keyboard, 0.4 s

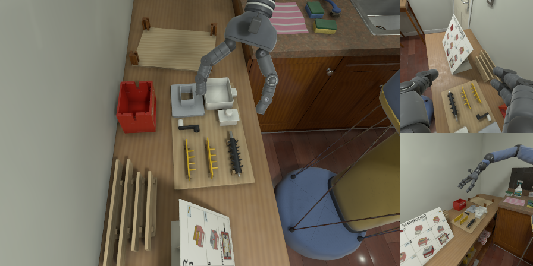R 79 433 355, -27 68 -68, -94 -5 33, 120, tips 0 -74 177, 15 68 178, -15 68 178. Base. Camera 843, 2 86 51, 100 -2 0

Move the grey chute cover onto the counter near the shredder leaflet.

> a76 f34 w55 i8 e24 j6 x12 thumb 0 2 1 index 0 -3 0 middle 0 -3 0
